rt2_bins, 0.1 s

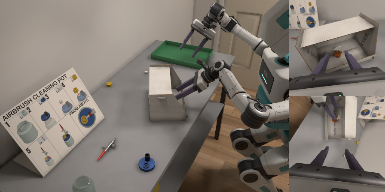R 540 -142 216, 55 18 -82, 84 -10 54, 70. L 594 86 93, 76 -11 -64, -14 -99 0, 66. Base. Camera 645 1230 919, 9 -80 -59, -100 -8 -4

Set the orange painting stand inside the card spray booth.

0 128 128 128 128 128 128 116 123 128 137 128 128 128 124 128 128 128
